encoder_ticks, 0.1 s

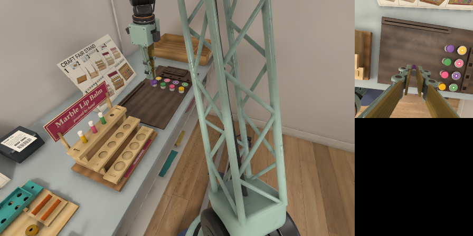R joints 17 28 100 -1 50 -46, 745 -217 995, 1 -2 -100, 50 -87 2, 14. Torso joints 10. Base. Head -38 44. Camera 45 160 1443, 57 -44 -70, -61 -79 0
2237,2366,3191,2038,2622,1528,14,10,0,0,2048,1617,2549

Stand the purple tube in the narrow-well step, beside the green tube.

2199,2339,3225,2049,2628,1558,0,10,0,0,2048,1617,2549
